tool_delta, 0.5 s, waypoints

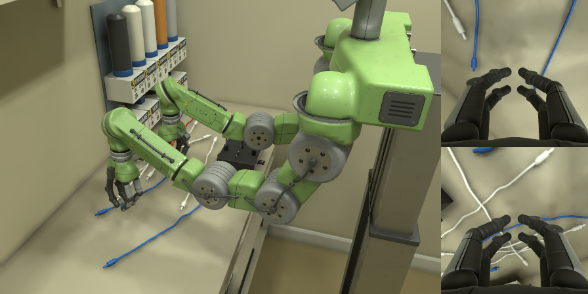R -152 775 1142, 1 100 -1, -73 0 -68, 11, tips 18 -13 146, 18 14 146, -18 14 146, -18 -14 147. L -273 772 912, -4 100 -9, 82 -2 -57, 10, tips 18 13 147, 18 -13 146, -18 -13 147, -18 13 147. Base. Camera 1691, 0 54 84, 100 -1 0

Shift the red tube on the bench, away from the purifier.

R385449527499500587501t500499500i500500500m500500500r500499499 L559427539500510469501t500500500i500499501m500500500r500500500 B500500500
